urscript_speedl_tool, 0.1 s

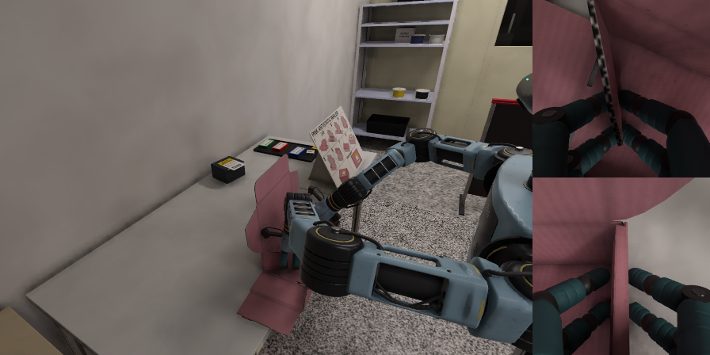R 107 647 847, -61 74 30, 45 1 89, 13, tips 19 -17 128, 19 12 127, -19 12 127, -19 -17 129. L 35 662 661, -12 99 3, 10 -2 100, 0, tips 19 2 128, 19 -10 128, -19 -5 129, -19 5 129. Base. Camera 1501, -2 48 88, 100 5 0

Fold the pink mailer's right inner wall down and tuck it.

speedl(in_tool([0.000, 0.000, 0.000, 0.00, 0.00, 0.00]), a=5) # right
rq_move(206) # right
set_thumb([0.000, 0.000, 0.000]) # right
set_index([0.000, 0.010, 0.000]) # right
set_middle([0.000, 0.000, 0.000]) # right
set_ring([0.000, -0.010, 0.000]) # right
speedl(in_tool([0.000, 0.000, 0.000, 0.00, 0.00, 0.00]), a=5) # left
rq_move(255) # left
set_thumb([0.000, 0.000, 0.000]) # left
set_index([0.000, 0.000, 0.000]) # left
set_middle([0.000, 0.000, 0.000]) # left
set_ring([0.000, 0.000, 0.000]) # left
set_base([0.000, 0.000, 0.00])
